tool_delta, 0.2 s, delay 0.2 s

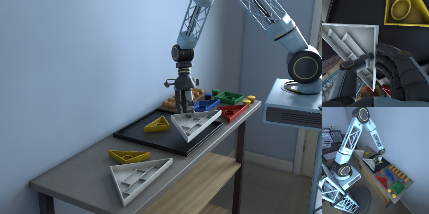R 127 713 1838, 9 94 -32, -23 33 92, 0, tips 0 -14 175, 30 9 178, 0 10 177, -30 10 177. Camera 805, 0 35 94, 100 0 0

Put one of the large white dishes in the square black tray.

R501506516503500501499t500526486i500488495m500488495r500488495
